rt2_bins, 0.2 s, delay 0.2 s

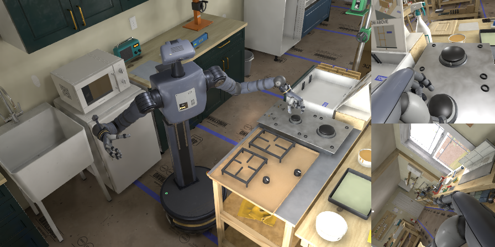R 328 -440 1259, 67 74 7, 74 -67 -1, 96, tips 15 -12 123, 21 106 124, 4 106 125, -13 107 122, -28 104 102. L 333 645 967, 35 -24 -91, -57 -82 0, 35, tips 15 -12 125, 14 -80 125, 6 -44 74, -10 -40 66, -22 -39 59. Base. Camera 1506 -578 2269, -72 29 -63, 45 89 -11

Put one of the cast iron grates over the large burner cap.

0 128 128 128 128 128 128 0 128 128 128 128 128 128 128 128 128 128 128 128 128 128 128 138 98 131 144 126 107 215 128 124 128 128 128 128 128 128 128 128 128 128 128 128 128 128 128 128
